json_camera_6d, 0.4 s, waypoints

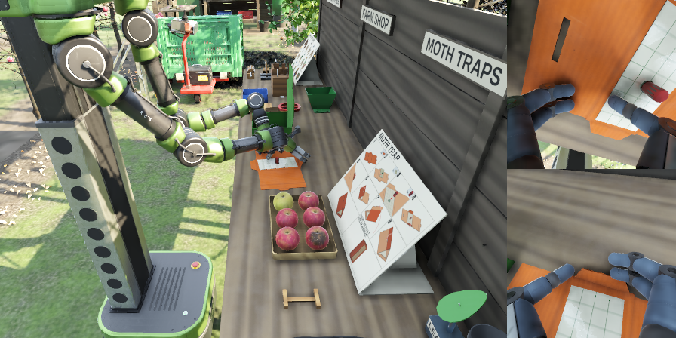R 210 -62 1408, 69 39 61, 40 49 -77, 45, tips 0 -31 130, 12 30 131, -12 32 132. L 52 -54 1451, 6 87 50, 41 43 -80, 43, tips 0 30 130, 12 -29 131, -12 -29 130. Base. Camera 732, -3 -85 -53
{"right": {"position": [0.210, -0.062, 1.408], "rotation": [0.600, -0.779, -0.184, 0.403, 0.493, -0.771], "gripper": 0.045, "thumb": [0.000, -0.031, 0.130], "index": [0.012, 0.030, 0.131], "middle": [-0.012, 0.032, 0.132]}, "left": {"position": [0.052, -0.054, 1.451], "rotation": [0.908, -0.253, 0.333, 0.414, 0.431, -0.802], "gripper": 0.043, "thumb": [0.000, 0.030, 0.130], "index": [0.012, -0.029, 0.131], "middle": [-0.012, -0.029, 0.130]}, "base": [0.000, 0.000, 0.000]}

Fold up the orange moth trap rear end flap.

{"right": {"position": [0.191, -0.054, 1.410], "rotation": [0.739, -0.670, -0.063, 0.392, 0.504, -0.770], "gripper": 0.043, "thumb": [0.000, -0.032, 0.130], "index": [0.012, 0.030, 0.131], "middle": [-0.012, 0.028, 0.130]}, "left": {"position": [0.049, -0.042, 1.459], "rotation": [0.905, -0.249, 0.345, 0.422, 0.435, -0.795], "gripper": 0.052, "thumb": [0.000, 0.034, 0.133], "index": [0.012, -0.034, 0.134], "middle": [-0.012, -0.033, 0.134]}, "base": [0.000, 0.000, 0.000]}
